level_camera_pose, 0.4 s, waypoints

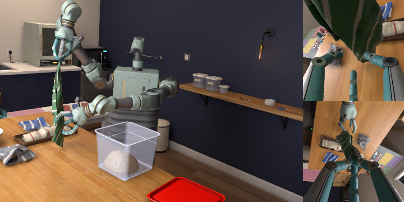R -430 215 1498, -18 97 -18, -74 -25 -63, 0, tips 0 -9 146, 3 1 143, -6 6 145. L -393 537 1442, -81 56 18, 22 -1 98, 60, tips 0 38 147, 32 -19 147, -33 -19 147. Base. Camera 1579, 2 25 97, 100 -9 0
R393554625482597482426475437000t500500500i500500500m500500500 L402634611419556518522499598060t500500500i500500500m500500500 B500500500

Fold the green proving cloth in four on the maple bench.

R393554625482597483426475438000t500509495i493497496m510492494 L395639612419556516520500598060
